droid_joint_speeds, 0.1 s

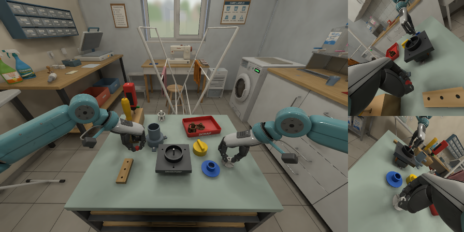R joints 98 64 -90 114 98 -52 -19, 484 -206 891, 0 0 -100, 42 91 0, 8, tips 15 34 124, 24 57 125, 6 57 125. L joints 79 47 -60 108 85 -70 -11, 515 140 913, 0 0 -100, -42 91 0, 2, tips 16 -35 124, 17 -58 125, 6 -45 62. Torso joints 213. Base. Head 0 35. Camera 197 0 1284, 82 0 -57, 0 -100 0

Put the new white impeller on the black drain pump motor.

[0.26, -0.25, 0.18, 0.06, 0.02, -0.28, 0.44, 1.00, 0.003, 0.010, -0.006, 0.000, 0.000, 0.000, 0.000, 0.000, 0.000, 0.00, -0.01, 0.00, -0.02, 0.00, 0.00, -0.01, 1.00, 0.000, 0.000, 0.000, 0.000, 0.000, 0.000, 0.000, 0.000, 0.000, 0.000, 0.000, 0.000, 0.00, 0.00, 0.00]
